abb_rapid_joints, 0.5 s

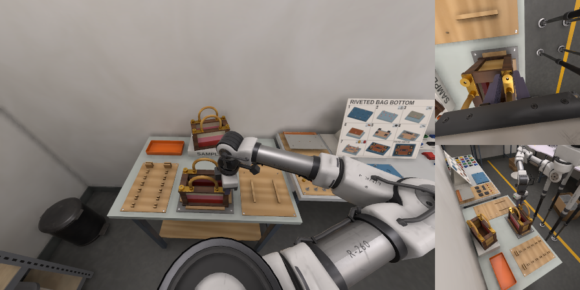R joints 74 98 -89 140 -84 84 148, 553 -21 145, 0 0 -100, -99 -12 0, 25. Torso joints 676. Base. Camera 252 3 665, 72 3 -70, 4 -100 0
MoveAbsJ [74.1,98.4,-89.4,139.7,-84.0,83.8,148.3], vmax, fine, tool0;
g_MoveTo 24.8;
Set_torso [675.5];
Set_base [0.0,0.0,0.0];

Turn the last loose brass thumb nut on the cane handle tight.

MoveAbsJ [73.9,95.6,-88.5,139.5,-85.0,86.7,83.9], vmax, fine, tool0;
g_MoveTo 24.7;
Set_base [-0.1,0.0,0.0];
